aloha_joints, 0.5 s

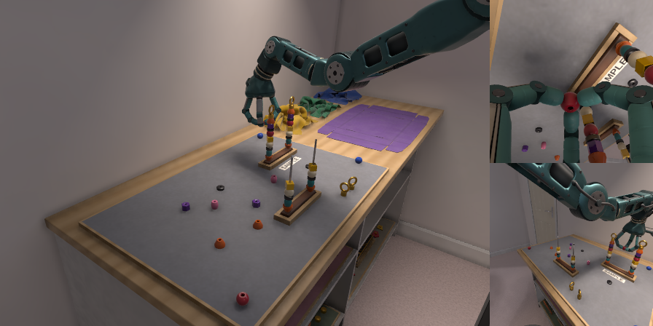R joints 20 51 50 15 -74 162, 632 -161 119, -16 10 -98, -99 0 16, 18, tips 0 -19 136, 14 8 136, -15 8 137. Torso joints 693. Base. Camera 52 737 510, 52 -73 -44, -81 -59 2
[0.341, 0.894, 0.870, 0.255, -1.285, 2.833, 0.12, 0.000, -0.019, 0.136, 0.014, 0.008, 0.136, -0.015, 0.008, 0.137, 0.693, 0.000, 0.000, 0.000]

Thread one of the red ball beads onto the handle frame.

[0.341, 0.889, 0.858, 0.257, -1.270, 2.828, 0.02, 0.000, -0.017, 0.135, 0.013, 0.005, 0.135, -0.013, 0.005, 0.135, 0.742, 0.000, 0.000, 0.000]
